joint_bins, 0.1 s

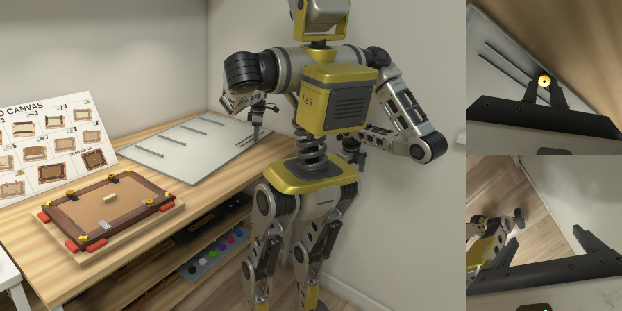R joints -52 12 5 135 0 -85 0, 112 -308 -15, -1 -20 -98, 11 -97 20, 110. L joints 55 -12 -64 42 43 -84 112, 489 -62 26, 0 0 -100, -90 44 0, 22. Torso joints 484. Base. Camera -733 581 637, 81 -35 -46, -38 -92 4

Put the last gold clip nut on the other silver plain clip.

128 128 128 128 128 128 128 255 129 129 129 133 128 125 129 1 128 128 128 128
